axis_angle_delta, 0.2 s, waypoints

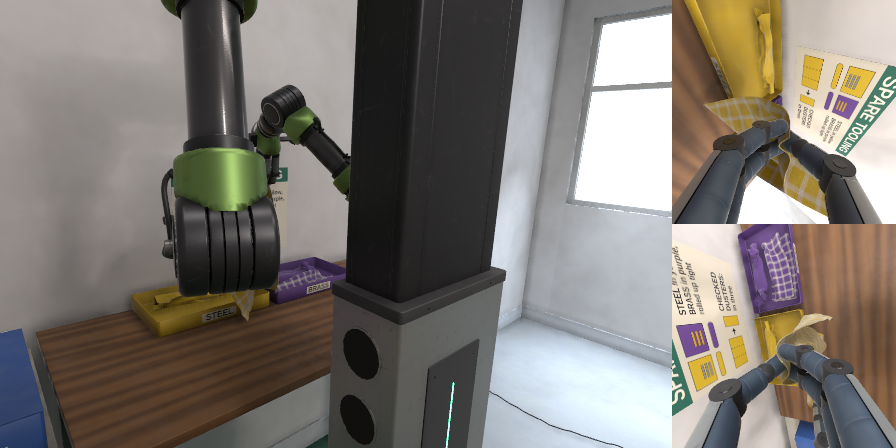R 467 -99 1235, 38 -16 -91, -92 8 -39, 0, tips 0 -4 145, 12 3 146, -12 4 148. L 465 48 1124, 71 -45 -55, 57 -9 82, 0, tips 0 3 146, 12 -4 147, -12 -4 147. Base. Camera -429 453 1344, 73 -66 -21, -66 -75 4

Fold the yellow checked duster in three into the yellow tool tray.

right position: 0.0 -0.1 -0.6; rotation: 0.88 0.26 0.40 3.2; thumb: 0.0 2.5 -1.5; index: 0.0 -1.9 -1.0; middle: 0.0 -2.3 -1.4
left position: 0.0 1.2 1.2; rotation: 0.15 0.75 0.65 7.7; thumb: 0.0 -2.5 -1.6; index: 0.0 2.1 -1.1; middle: 0.0 2.1 -1.1
base: 0.0 0.0 0.0
